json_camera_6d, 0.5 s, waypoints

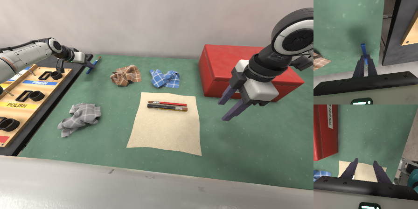R 253 19 411, 0 58 82, -11 81 -57, 60. L -433 -254 722, 7 -4 100, -99 -11 7, 12. Base. Head 6 54. Camera 1268, 0 -58 -81
{"right": {"position": [0.253, 0.019, 0.411], "rotation": [0.994, 0.092, -0.062, -0.111, 0.811, -0.574], "gripper": 0.060}, "left": {"position": [-0.433, -0.254, 0.722], "rotation": [-0.106, 0.993, 0.043, -0.992, -0.109, 0.069], "gripper": 0.012}, "base": [0.000, 0.000, 0.000], "head": [0.101, 0.950]}

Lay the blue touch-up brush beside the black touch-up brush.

{"right": {"position": [0.253, 0.019, 0.410], "rotation": [0.994, 0.092, -0.062, -0.111, 0.812, -0.573], "gripper": 0.060}, "left": {"position": [-0.423, -0.264, 0.661], "rotation": [-0.111, 0.993, 0.047, -0.990, -0.115, 0.083], "gripper": 0.006}, "base": [0.000, 0.000, 0.000], "head": [0.101, 0.949]}
